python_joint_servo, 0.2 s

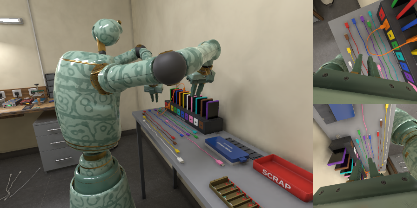R joints 121 66 -98 104 -91 99 -82, 479 -273 229, 0 42 -91, -100 0 0, 21. L joints 126 10 -113 117 -115 105 -59, 404 81 132, 16 36 -92, 81 -58 -8, 17. Torso joints 248. Base. Camera 35 -956 406, 33 91 -26, 93 -35 -4
right.servo_j([2.119, 1.153, -1.707, 1.822, -1.582, 1.725, -1.422])
right.gripper.move(0.021)
left.servo_j([2.195, 0.176, -1.965, 2.045, -1.999, 1.828, -1.023])
left.gripper.move(0.017)
torso.move(0.248)
base.move(0.000, 0.000, 0.000)

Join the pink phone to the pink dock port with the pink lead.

right.servo_j([2.177, 1.237, -1.797, 1.836, -1.718, 1.835, -1.546])
left.servo_j([2.155, 0.064, -1.975, 1.901, -1.980, 1.884, -0.938])
torso.move(0.249)
